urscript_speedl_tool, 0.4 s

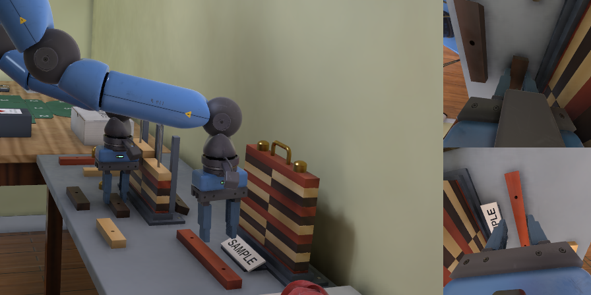R 32 446 1192, 6 100 2, -91 6 -41, 44. L -212 500 1517, -1 100 0, 93 1 38, 29. Base. Camera 520, 2 23 97, 100 -9 0

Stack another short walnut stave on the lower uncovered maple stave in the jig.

speedl(in_tool([0.000, 0.000, 0.000, 0.00, 0.00, 0.00]), a=5) # right
rq_move(136) # right
speedl(in_tool([-0.010, -0.006, -0.141, -0.05, 0.00, 0.00]), a=5) # left
rq_move(254) # left
set_base([0.000, 0.000, 0.000])
